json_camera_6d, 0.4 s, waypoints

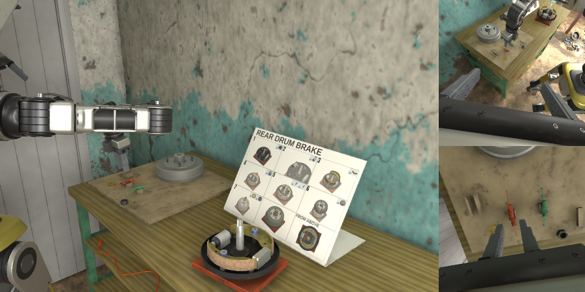R -341 74 1424, 14 89 43, 67 23 -70, 28. L -723 -224 1394, 76 65 2, -33 40 -85, 110. Base. Camera 631, -2 -94 -34
{"right": {"position": [-0.341, 0.074, 1.424], "rotation": [0.729, -0.383, 0.568, 0.671, 0.234, -0.703], "gripper": 0.028}, "left": {"position": [-0.723, -0.224, 1.394], "rotation": [0.566, -0.639, -0.521, -0.330, 0.404, -0.853], "gripper": 0.110}, "base": [0.000, 0.000, 0.000]}

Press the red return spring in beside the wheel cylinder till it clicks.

{"right": {"position": [-0.339, 0.120, 1.441], "rotation": [0.729, -0.383, 0.567, 0.671, 0.235, -0.704], "gripper": 0.028}, "left": {"position": [-0.723, -0.224, 1.394], "rotation": [0.566, -0.639, -0.521, -0.330, 0.404, -0.853], "gripper": 0.110}, "base": [0.000, 0.000, 0.000]}
